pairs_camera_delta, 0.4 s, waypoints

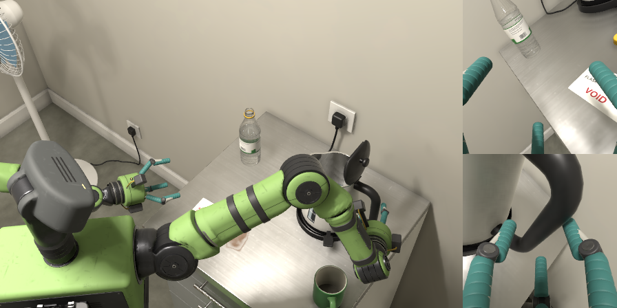R 367 159 1429, 26 -39 88, 50 -73 -47, 56. L -164 72 1558, 90 -20 40, 42 68 -60, 102. Camera 1340, -4 -65 -76

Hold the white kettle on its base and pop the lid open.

R: position x=-98 y=+20 z=-34 rotation rx=+2.7 ry=+3.0 rz=-17.4 | L: position x=+0 y=+0 z=+0
